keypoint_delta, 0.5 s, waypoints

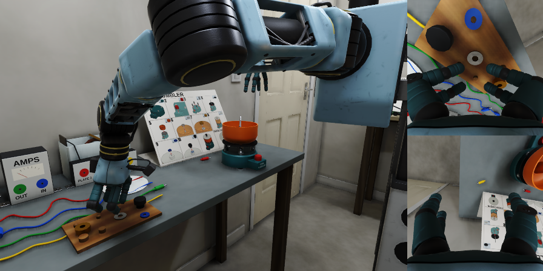R 238 48 1100, 0 100 0, -62 0 -79, 112, tips 19 -66 131, 19 66 131, -19 66 131, -19 -66 131. L -216 296 496, -15 99 0, 4 1 -100, 30, tips 19 23 109, 19 -23 109, -19 -23 109, -19 23 109. Base. Camera 321, 0 23 97, 100 1 0

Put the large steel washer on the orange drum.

R500500500 L502522502500500495499500504t500501500i500500500m500501500r500500500 B500500500
